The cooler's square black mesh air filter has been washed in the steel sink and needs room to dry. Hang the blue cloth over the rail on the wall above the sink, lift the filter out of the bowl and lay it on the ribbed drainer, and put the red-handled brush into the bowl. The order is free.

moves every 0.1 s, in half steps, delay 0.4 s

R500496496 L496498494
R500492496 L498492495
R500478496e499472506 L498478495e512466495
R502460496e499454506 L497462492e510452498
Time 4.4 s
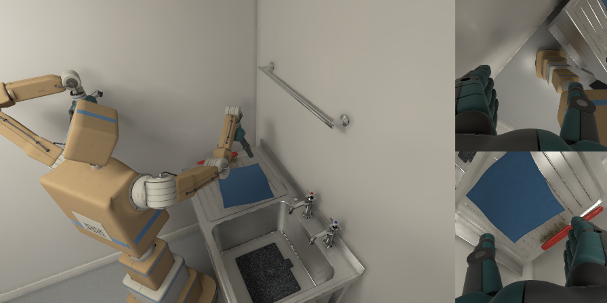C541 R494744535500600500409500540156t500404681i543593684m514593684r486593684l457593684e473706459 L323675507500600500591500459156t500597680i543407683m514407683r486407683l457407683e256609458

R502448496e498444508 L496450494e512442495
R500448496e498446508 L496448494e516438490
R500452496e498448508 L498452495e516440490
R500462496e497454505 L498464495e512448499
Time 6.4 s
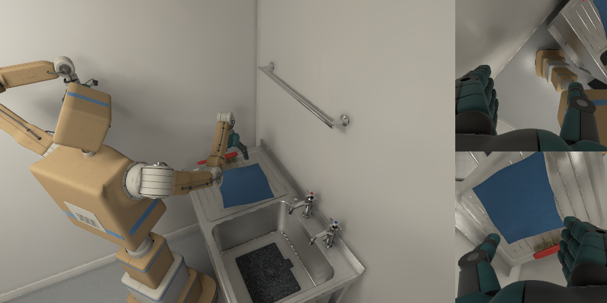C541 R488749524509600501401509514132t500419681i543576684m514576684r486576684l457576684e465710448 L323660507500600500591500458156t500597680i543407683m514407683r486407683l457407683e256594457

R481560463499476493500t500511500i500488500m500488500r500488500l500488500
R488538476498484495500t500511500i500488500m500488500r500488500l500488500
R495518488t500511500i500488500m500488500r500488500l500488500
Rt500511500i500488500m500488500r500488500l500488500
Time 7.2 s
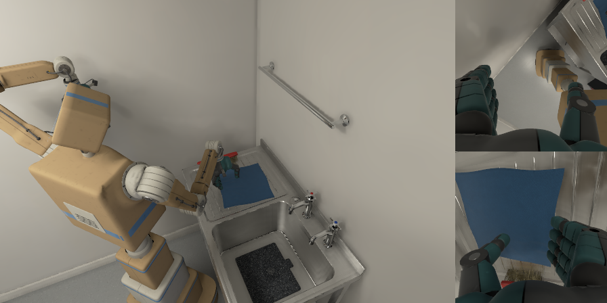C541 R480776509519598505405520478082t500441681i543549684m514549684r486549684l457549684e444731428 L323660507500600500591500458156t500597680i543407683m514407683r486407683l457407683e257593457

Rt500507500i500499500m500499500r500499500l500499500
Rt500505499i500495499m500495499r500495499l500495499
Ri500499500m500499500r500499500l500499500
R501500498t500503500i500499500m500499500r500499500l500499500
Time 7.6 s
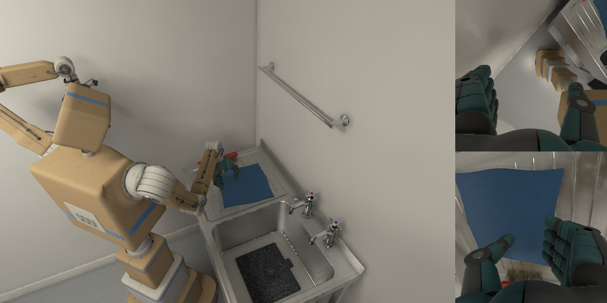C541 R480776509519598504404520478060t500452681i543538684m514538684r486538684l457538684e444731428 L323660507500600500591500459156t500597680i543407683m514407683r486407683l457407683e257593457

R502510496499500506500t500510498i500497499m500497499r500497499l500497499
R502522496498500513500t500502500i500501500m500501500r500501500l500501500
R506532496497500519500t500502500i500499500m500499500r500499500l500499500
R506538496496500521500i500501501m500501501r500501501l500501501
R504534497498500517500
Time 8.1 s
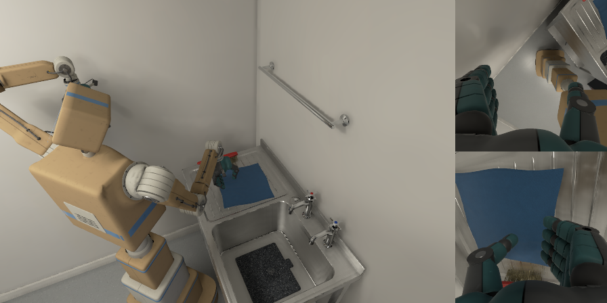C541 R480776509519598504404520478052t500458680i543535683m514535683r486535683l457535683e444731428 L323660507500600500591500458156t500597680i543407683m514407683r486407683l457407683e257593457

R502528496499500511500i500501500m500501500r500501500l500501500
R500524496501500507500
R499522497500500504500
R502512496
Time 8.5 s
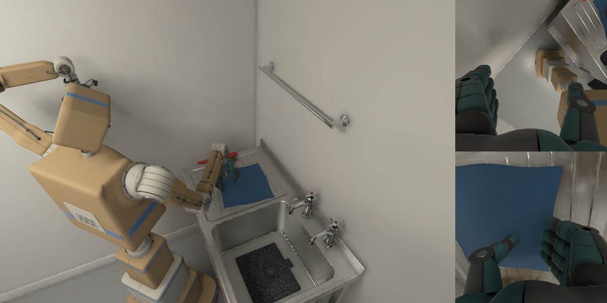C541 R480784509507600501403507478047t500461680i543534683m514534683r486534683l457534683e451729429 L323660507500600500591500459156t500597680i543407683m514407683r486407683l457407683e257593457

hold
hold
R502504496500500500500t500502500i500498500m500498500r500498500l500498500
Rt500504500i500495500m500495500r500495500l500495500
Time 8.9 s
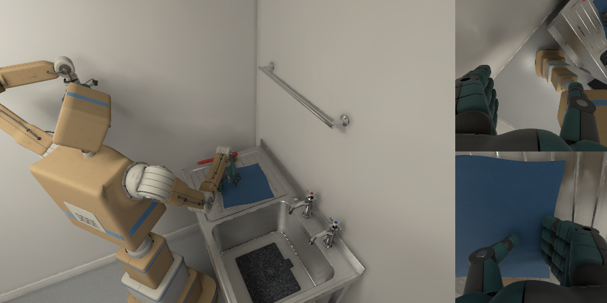C541 R480790509501600500402501478048t500461680i543535684m514535684r486535684l457535684e454728429 L323660507500600500591500459156t500597680i543407683m514407683r486407683l457407683e256594457

Rt500504500
R500506496t500504500i500495500m500495500r500495500l500495500
Rt500504500i500496500m500496500r500496500l500496500
Rt500504500i500496500m500496500r500496500l500496500
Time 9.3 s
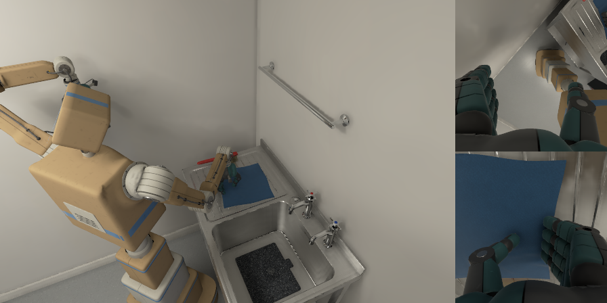C541 R480791509500600500402500478048t500461680i543535683m514535683r486535683l457535683e454728430 L323660507500600500591500458156t500597680i543407683m514407683r486407683l457407683e257593457

Rt500504500i500496500m500496500r500496500l500496500
Rt500504500i500496500m500496500r500496500l500496500
Rt500504500i500496500m500496500r500496500l500496500
Rt500504501i500496501m500496501r500496501l500496501
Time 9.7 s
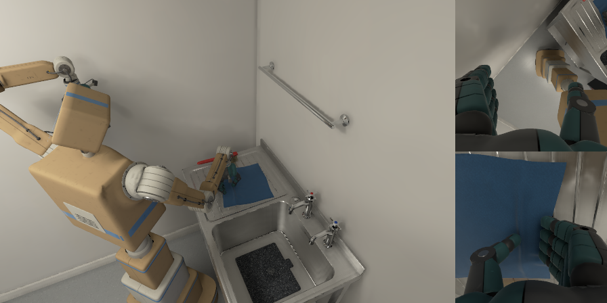C541 R480791509500600500402500478039t500464680i543530683m514530683r486530683l457530683e454728430 L323660507500600500591500458156t500597680i543407683m514407683r486407683l457407683e257593457

Rt500504501i500496501m500496501r500496501l500496501
Rt500504500i500496500m500496500r500496500l500496500
Rt500505500i500495500m500495500r500495500l500495500
Rt500505500i500495500m500495500r500495500l500495500
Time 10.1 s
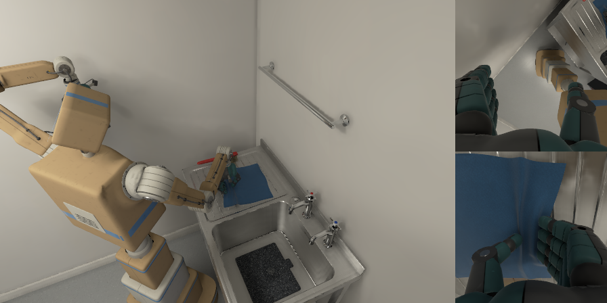C541 R480791509501600500402501478032t500468680i543525683m514525683r486525683l457525683e454728430 L323660507500600500591500459156t500597680i543407683m514407683r486407683l457407683e257593457

R501506494t500505500i500495500m500495500r500495500l500495500
Rt500504500i500496500m500496500r500496500l500496500
Rt500504500i500495500m500495500r500495500l500495500
Rt500504500i500496500m500496500r500496500l500496500
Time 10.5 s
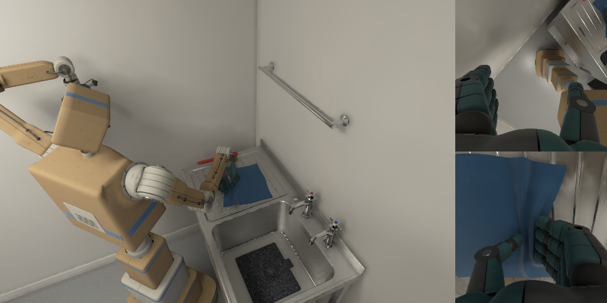C541 R480790509501600500402501478023t500471680i543520683m514520683r486520683l457520683e454728430 L323660507500600500591500458156t500597680i543407683m514407683r486407683l457407683e257593457

Rt500504500i500496500m500496500r500496500l500496500
Rt500504500i500496500m500496500r500496500l500496500
Ri500496500m500496500r500496500l500496500
Rt500504501i500496501m500496501r500496501l500496501
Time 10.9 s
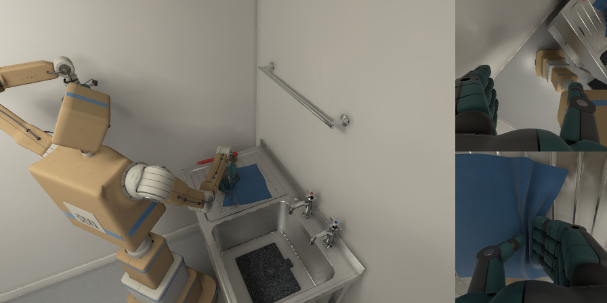C541 R480790509501600500402501478013t500476680i543515683m514515683r486515683l457515683e454728430 L323660507500600500591500459156t500597680i543407683m514407683r486407683l457407683e257593457

Ri500496501m500496501r500496501l500496501
Rt500503501i500496501m500496501r500496501l500496501
Rt500504500i500496500m500496500r500496500l500496500
Rt500505500
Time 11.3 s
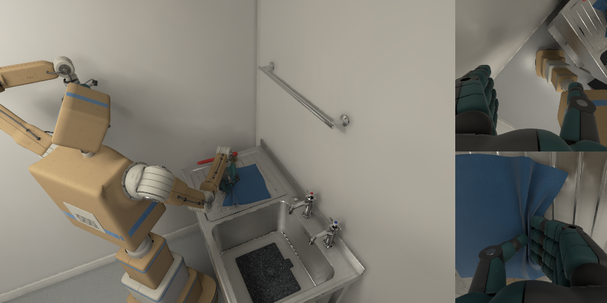C541 R480791509501600500402501478004t500480680i543510683m514510683r486510683l457510683e454728430 L323660507500600500591500459156t500597680i543407683m514407683r486407683l457407683e257593457

Rt500505500
Rt500507497i500497498m500497498r500497498l500497498
R501500494500500500500t500515493i500492497m500492497r500492497l500492497
R503480495501500494500t500523488i500489495m500489495r500489495l500489495
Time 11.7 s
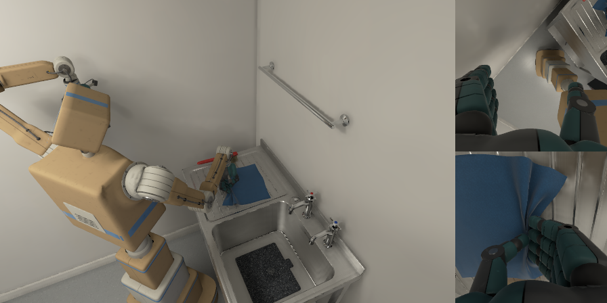C541 R480790509501600500402501478000t500483680i543505684m514505684r486505684l457505684e454728430 L323660507500600500591500458156t500597680i543407683m514407683r486407683l457407683e257593457

R506450496504500484500
R510418498506498474500
R514402498506498470500t500522489
R523394503508498471500
R531394509508496471500
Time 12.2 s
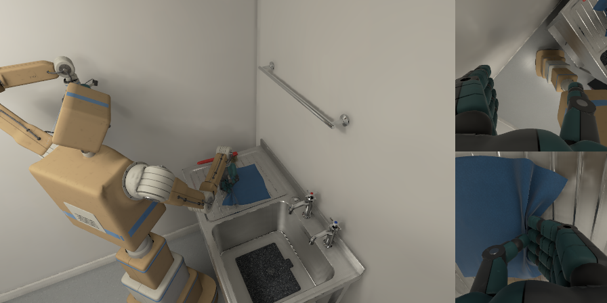C541 R481789509503600501403503478000t500484680i543504683m514504684r486504684l457503683e453729429 L323660507500600500591500459156t500597680i543407683m514407683r486407683l457407683e257593457

R538396513510494471500
R538396513510494471500
R537396510510494471500
R536394509510494471500
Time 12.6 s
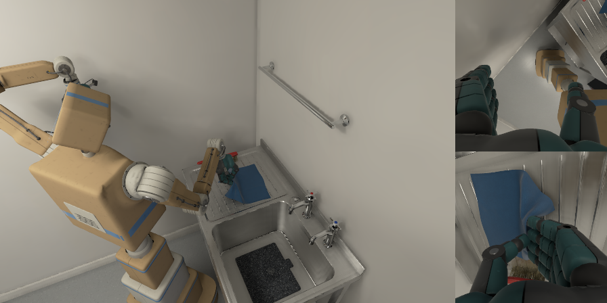C541 R484769509523597507406524477000t500484680i543503683m514503683r486503683l457503683e447730428 L323660507500600500591500458156t500597680i543407683m514407683r486407683l457407683e256594457

R536394509510494471500
R534394508510494471500
R534396508510494471500
R535394507510494471500
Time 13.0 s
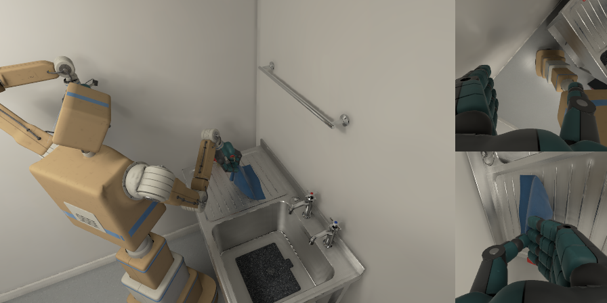C541 R493747513542589517414545476000t500485680i543503683m514503683r486503683l457503683e446729432 L323660507500600500591500459156t500597680i543407683m514407683r486407683l457407683e257593457

R533394506510496471500
R531394505511496470500
R529396504511494470500
R530394502511494470500
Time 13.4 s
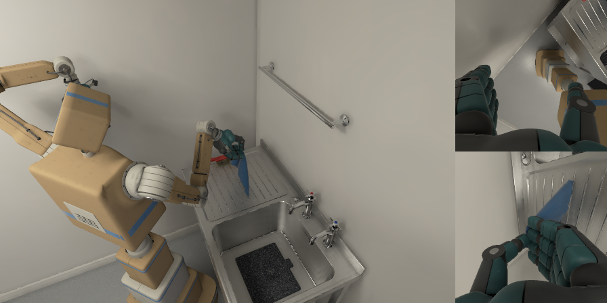C541 R500724515558577526426563476000t500485680i543503683m514503683r486503683l457503683e447726436 L323660507500600500591500459156t500597680i543407683m514407683r486407683l457407683e257593457

R529394501511496470500
R526398502511496470500
R526400502510496471500
R521412499508496475500
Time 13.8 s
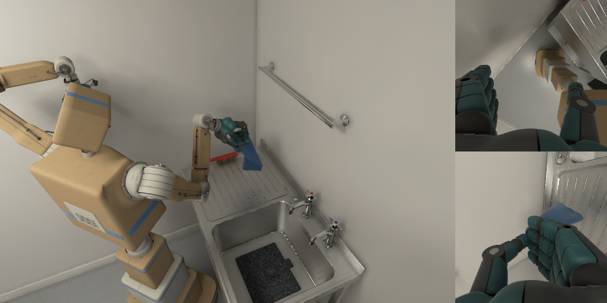C541 R507701517572561534443579479000t500485680i543503683m514503683r486503683l457503683e450723441 L323660507500600500591500459156t500597680i543407683m514407683r486407683l457407683e256593457

R515432497506498479500
R511460497505498487500
R505480498
R502494496501500498500
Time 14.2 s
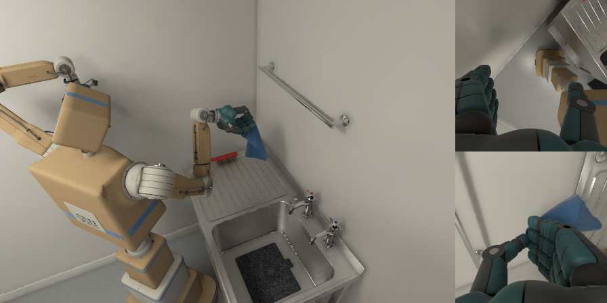C541 R513678519582541541462591484000t500485680i543503683m514503683r486503683l457503683e454719444 L323660507500600500591500459156t500597680i543407683m514407683r486407683l457407683e256593457

hold
hold
hold
hold
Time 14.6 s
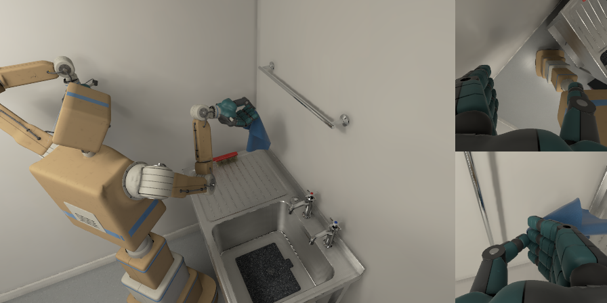C541 R515668519585531543472595486000t500485680i543503683m514503683r486503683l457503683e457717445 L323660507500600500591500459156t500597680i543407683m514407683r486407683l457407683e256594457

R504496493
R502494492
R501496494
hold
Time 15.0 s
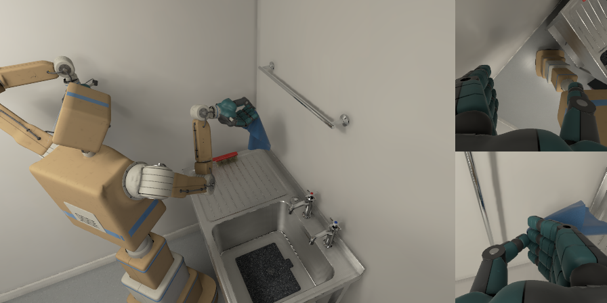C541 R515668519585531543472595486000t500485680i543503683m514503683r486503683l457503683e456717445 L323660507500600500591500458156t500597680i543407683m514407683r486407683l457407683e256594457

R502498496
hold
hold
hold
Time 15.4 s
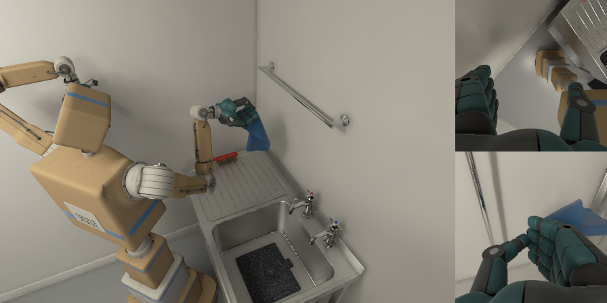C541 R515668518585531543472595486000t500485680i543503683m514503683r486503683l457503683e457717445 L323660507500600500591500458156t500597680i543407683m514407683r486407683l457407683e256594457

hold
hold
hold
hold
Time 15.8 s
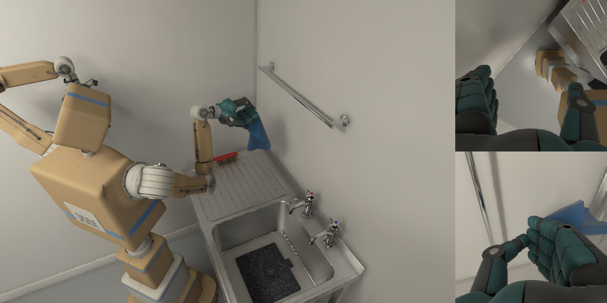C541 R515668519585531543472595486000t500485680i543503683m514503683r486503683l457503683e457717445 L323660507500600500591500458156t500597680i543407683m514407683r486407683l457407683e256594457

hold
hold
hold
hold
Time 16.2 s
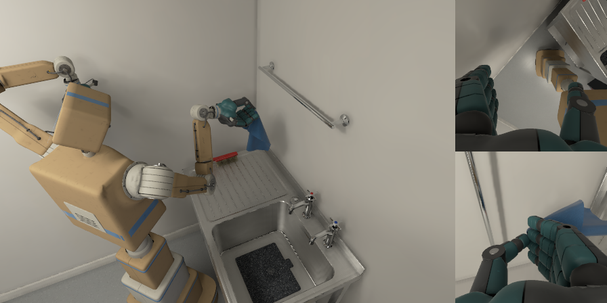C541 R515668519585531543472595486000t500485680i543503683m514503683r486503683l457503683e457717445 L323660507500600500591500459156t500597680i543407683m514407683r486407683l457407683e256594457

hold
hold
hold
hold
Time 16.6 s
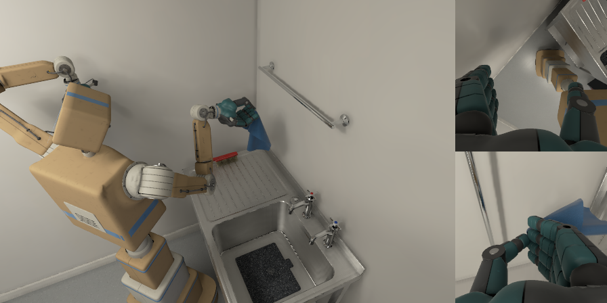C541 R515668519585531543472595486000t500485680i543503683m514503683r486503683l457503683e457717445 L323660507500600500591500459156t500597680i543407683m514407683r486407683l457407683e256594457

hold
hold
hold
hold
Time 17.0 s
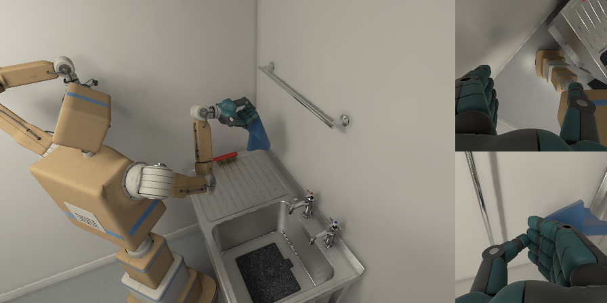C541 R515668519585531543472595486000t500485680i543503683m514503683r486503683l457503683e457717445 L323660507500600500591500459156t500597680i543407683m514407683r486407683l457407683e256594457

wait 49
R503476495501500498500
R505452491503498495500
R508426488505498491500
R512406486505498489500
R512394486507498490500
R512390486507498490500
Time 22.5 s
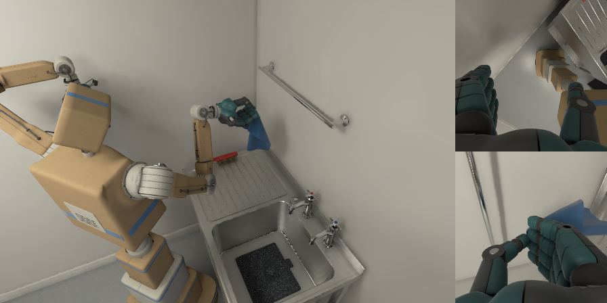C541 R516666518585530543473595486000t500485680i543503683m514503683r486503683l457503683e458716446 L323660507500600500591500458156t500597680i543407683m514407683r486407683l457407683e256594457

R512390486505498489500
R510388485506496488500
R510390485506496488500
R513390484508498488500
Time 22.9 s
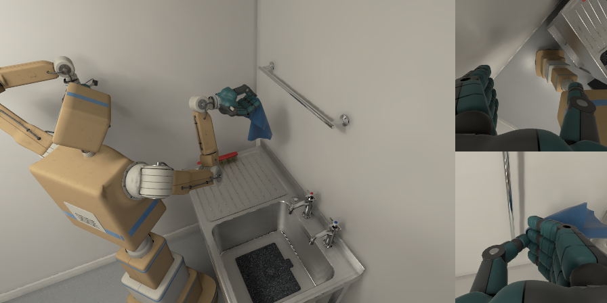C541 R517647517586522546480598490000t500485680i543503683m514503683r486503683l457503683e467706451 L323660507500600500591500459156t500597680i543407683m514407683r486407683l457407683e256594457

R513390484508498488500
R513392484506496488500
R519392485507496486500
R523394485506498488500
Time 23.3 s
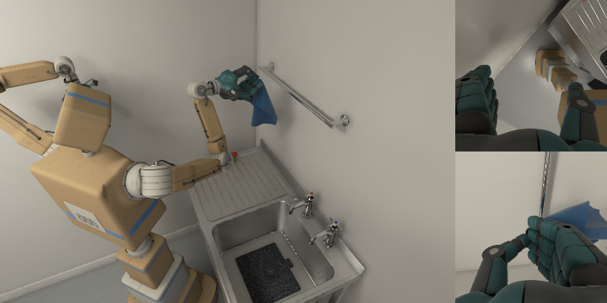C541 R519623514586513549489599494000t500485680i543503683m514504683r486504683l457503683e479690455 L323660507500600500591500459156t500597680i543407683m514407683r486407683l457407683e256594458

R530394486508498488500
R537396485508498488500
R547404488508500488500
R556412492506500488500
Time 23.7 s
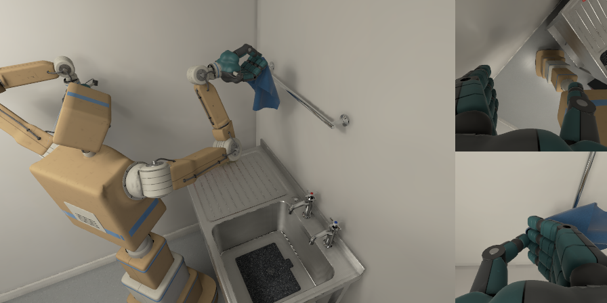C541 R523599512586502551498600499000t500485680i543503683m514504683r486504683l457503683e488673456 L323660507500600500591500458156t500597680i543407683m514407683r486407683l457407683e256594458

R563436500505500491500
R567462505503498495500
R571482511503498495500
R573494515
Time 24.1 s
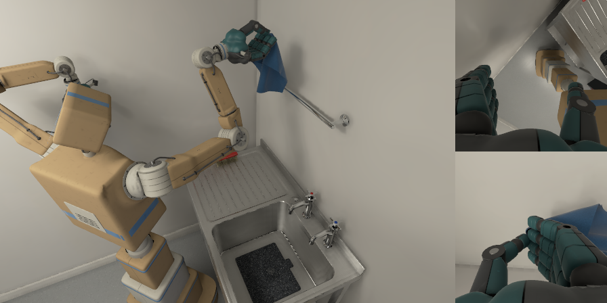C541 R531576510586493551506600504000t500485680i543503683m514504683r486504683l457503683e496656453 L323660507500600500591500459156t500597680i543407683m514407683r486407683l457407683e256594458

R574500518
R570504518
R558518514500500500500
R543536508499500502500
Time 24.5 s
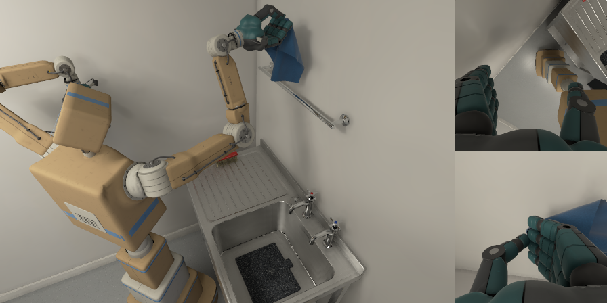C541 R545566512585488551510599506000t500485680i543503683m514504683r486504683l457503683e501649448 L324660507500600500591500459156t500597680i543407683m514407683r486407683l457407683e256594458

R521554504498500504500
R505562498498500504500
R497564496498500504500
R497564496497500505500
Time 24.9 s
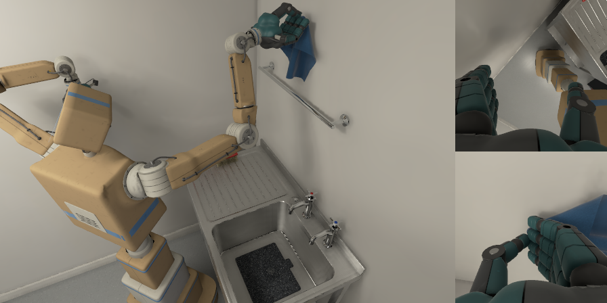C541 R561567517585488551510599506000t500485680i543503683m514504683r486504683l457503683e503648444 L324660507500600500591500459156t500597680i543407683m514407683r486407683l457407683e256594458

R499564497497500505500
R499564497495500504500
R497564496495500504500
R497564496496500507500
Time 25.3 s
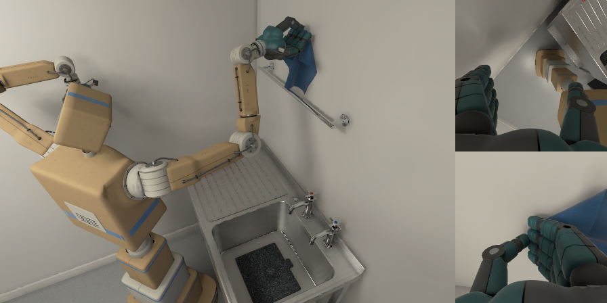C541 R563581517586491551507600505000t500485680i543503683m514504683r486504683l457503683e506657440 L324660507500600500591500458156t500597680i543407683m514407683r486407683l457407683e256594458

R497562496496500507500
R496562495496500507500
R493562496496500507500
R486556493495500509500
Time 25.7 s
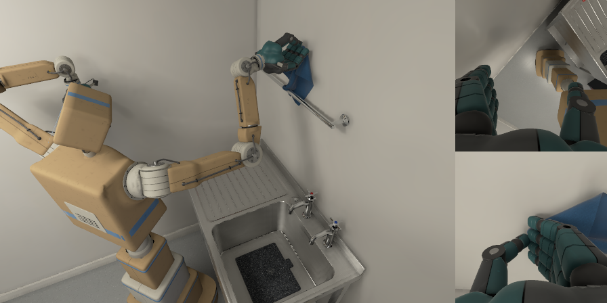C541 R563594517586495551504600502000t500485680i543503683m514504683r486504683l457503683e507666435 L324660507500600500591500458156t500597680i543407683m514407683r486407683l457407683e256594458

R457536483492502516500
R430516474487504520500
R419512470489504517500
R417522469490504515500
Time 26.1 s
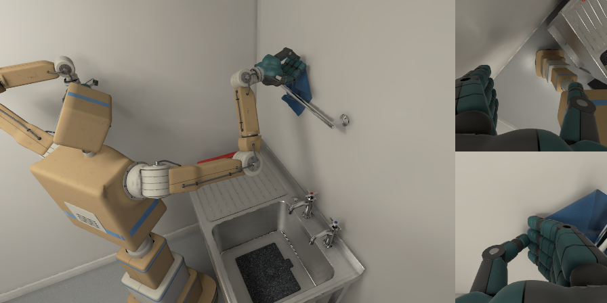C541 R563611517586501551499600499000t500485680i543503683m514504683r486504683l457503683e507674431 L324660507500600500591500458156t500597680i543407683m514407683r486407683l457407683e256594458

R427536472493504514500
R438548475494502512500
R455566479494502512500
R468576484494502512500
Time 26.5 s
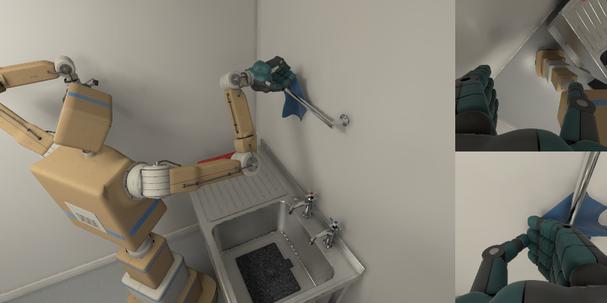C541 R550618512586515549487599492000t500485680i543503683m514503683r486504683l457503683e505676434 L324660507500600500591500458156t500597680i543407683m514407683r486407683l457407683e256594457

R483582489494500512500
R497584496494500512500
R511584501493500514500
R521576504494500512500
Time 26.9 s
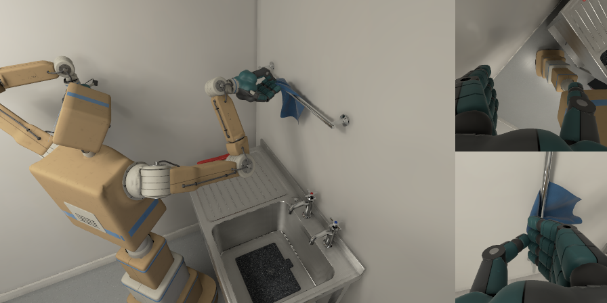C541 R536630507585525547478597488000t500485680i543503683m514503683r486504683l457503683e500683438 L323660507500600500591500458156t500597680i543407683m514407683r486407683l457407683e256594457

R521560504495500509500
R513542500496500507500
R505520498
hold
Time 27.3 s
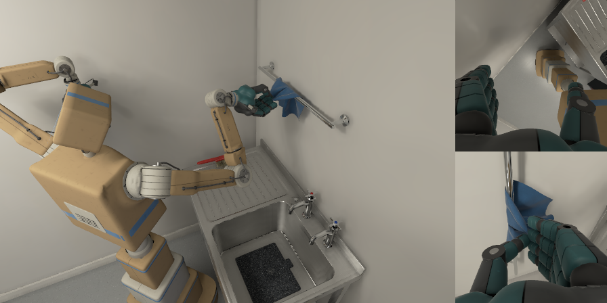C541 R535649507582535545469594483000t500485680i543503683m514503683r486504683l457503683e496694433 L324660507500600500591500459156t500597680i543407683m514407683r486407683l457407683e256594458

hold
hold
hold
hold
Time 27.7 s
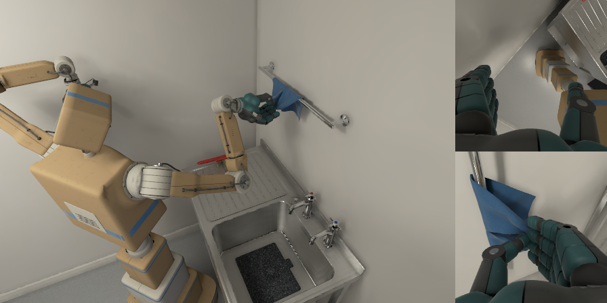C541 R538659508580540544465592481000t500485680i543503683m514503683r486504683l457503683e496698429 L324660507500600500591500459156t500597680i543407683m514407683r486407683l457407683e256594458

hold
R499496497
hold
hold
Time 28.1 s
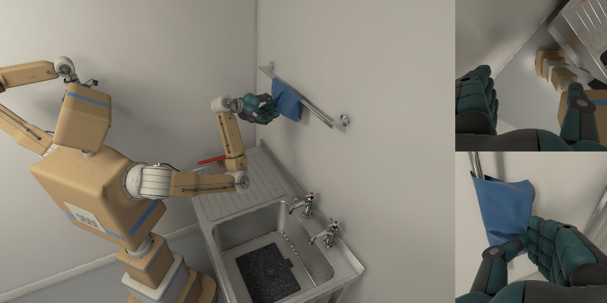C541 R538659508580540544465591481000t500485680i543503683m514503683r486504683l457503683e496698429 L324660507500600500591500458156t500597680i543407683m514407683r486407683l457407683e256594458

hold
hold
hold
hold
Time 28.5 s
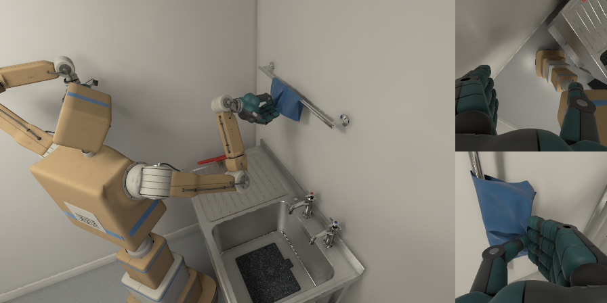C541 R538659508580540544465591481000t500485680i543503683m514503683r486504683l457503683e496698429 L324660507500600500591500459156t500597680i543407683m514407683r486407683l457407683e256594457

hold
hold
hold
hold
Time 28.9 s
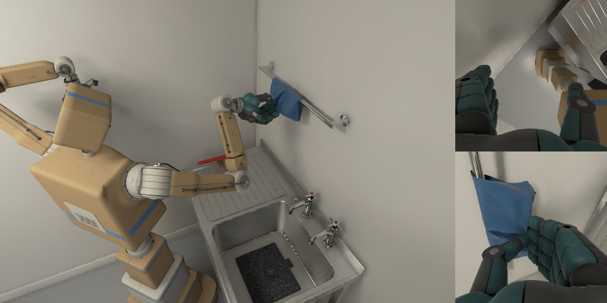C541 R538659508580540544465591481000t500485680i543503683m514503683r486504683l457503683e496698429 L324660507500600500591500459156t500597680i543407683m514407683r486407683l457407683e256594457

hold
hold
hold
hold
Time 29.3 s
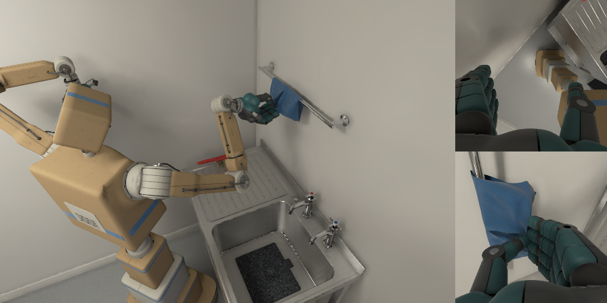C541 R538659508580540544465591481000t500485680i543503683m514503683r486504683l457503683e496698429 L324660507500600500591500459156t500597680i543407683m514407683r486407683l457407683e256594458

hold
hold
hold
hold
